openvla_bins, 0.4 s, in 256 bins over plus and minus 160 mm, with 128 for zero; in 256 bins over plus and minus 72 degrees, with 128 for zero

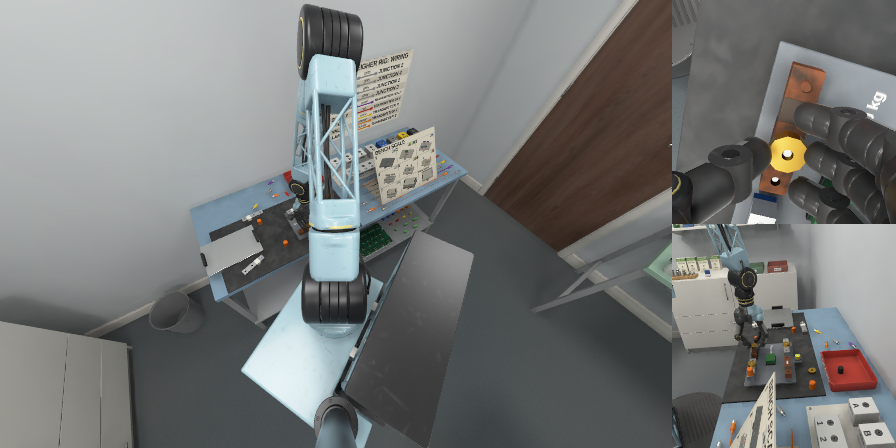R -128 -2 1079, 0 57 82, -69 -59 41, 23, tips 0 -21 176, 30 15 177, 0 25 179, -30 15 177. Base. Camera 968, 0 -57 -82

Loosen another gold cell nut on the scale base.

128 127 128 128 85 66 13 128 128 128 128 128 128 128 128 128 128 128 128 128 128 128
